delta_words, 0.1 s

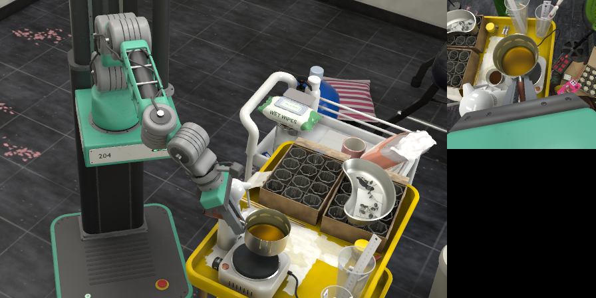R 117 1199 1197, 49 87 -6, -12 0 -99, 15. Camera 1362, 4 63 78, 100 -7 0

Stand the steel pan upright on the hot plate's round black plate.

R left 13 down 22 near 10 ccw 5 close 15
